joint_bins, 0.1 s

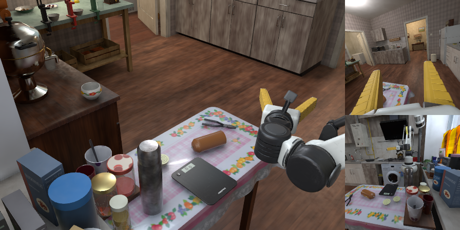R joints 1 1 142 -86 67 -93, 444 -248 457, 36 -93 -7, -93 -36 2, 111. Torso joints 124. Camera 94 545 928, 60 -57 -55, -69 -72 -1

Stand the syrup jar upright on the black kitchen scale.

128 128 128 128 128 128 255 128
